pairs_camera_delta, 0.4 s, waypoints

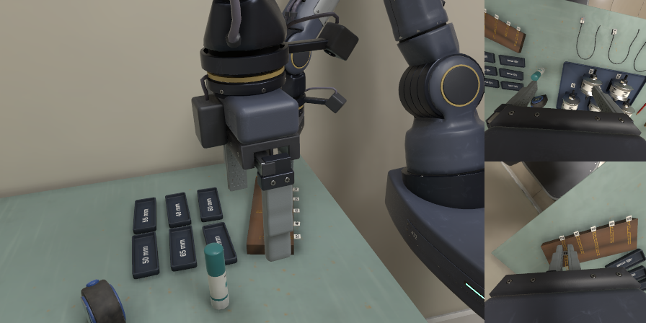R 82 22 765, 7 88 46, -30 46 -83, 9. L 12 44 396, 7 89 46, 29 42 -86, 110. Camera 435, -7 -88 -46

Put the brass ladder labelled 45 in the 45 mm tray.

R: position x=-43 y=+28 z=-51 rotation rx=+1.7 ry=+21.7 rz=+11.4 grip=-3 | L: position x=-1 y=+1 z=+1
